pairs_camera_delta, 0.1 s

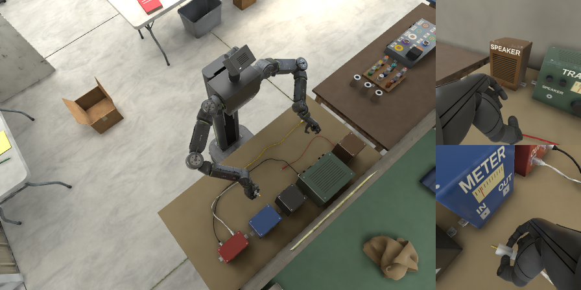R 243 300 1603, 76 18 63, -43 86 27, 6, tips 14 26 90, 16 50 92, 5 38 52, -8 37 46, -19 35 42. L 607 -69 1685, 0 93 36, -99 -5 13, 19, tips 13 -17 90, 14 -61 92, 6 -36 62, -8 -33 55, -18 -32 49. Base. Camera 1674, -10 -41 -91

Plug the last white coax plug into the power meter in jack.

R: position x=-6 y=+35 z=+1 rotation rx=+4.9 ry=+4.1 rz=+6.4 grip=-6 thumb thumb_x=+2 thumb_y=+12 thumb_z=-6 index index_x=+1 index_y=-12 index_z=-6 middle middle_x=+0 middle_y=+0 middle_z=+1 ring ring_x=+0 ring_y=+0 ring_z=+0 little little_x=+0 little_y=+0 little_z=+0 | L: position x=+0 y=+0 z=+0 thumb thumb_x=+0 thumb_y=+0 thumb_z=+0 index index_x=+0 index_y=-1 index_z=+0 middle middle_x=+0 middle_y=+0 middle_z=+0 ring ring_x=+0 ring_y=+0 ring_z=+0 little little_x=+0 little_y=+0 little_z=-1 | base forward=+0 left=+0 turn_left=+0.0
